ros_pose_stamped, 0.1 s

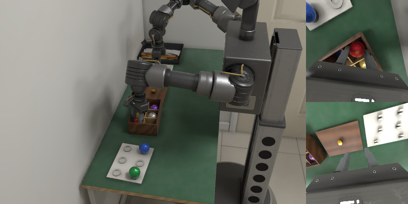R 496 -270 153, 0 0 -100, 2 -100 0, 45. L 525 118 66, 9 11 -99, 76 -65 0, 45. Base. Camera 140 1292 1120, 19 -77 -61, -98 -22 -4
right_pose: {position: {x: 0.4963, y: -0.2698, z: 0.1532}, orientation: {x: 1.000, y: 0.008, z: 0.002, w: 0.000}}
right_gripper: {position: 0.0450}
left_pose: {position: {x: 0.5245, y: 0.1183, z: 0.0659}, orientation: {x: -0.905, y: -0.420, z: -0.064, w: 0.031}}
left_gripper: {position: 0.0449}
base: {forward: 0.0000, left: 0.0000, turn_left: 0.000}

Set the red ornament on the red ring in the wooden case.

left_pose: {position: {x: 0.5247, y: 0.1182, z: 0.0628}, orientation: {x: -0.905, y: -0.420, z: -0.064, w: 0.030}}
left_gripper: {position: 0.0428}
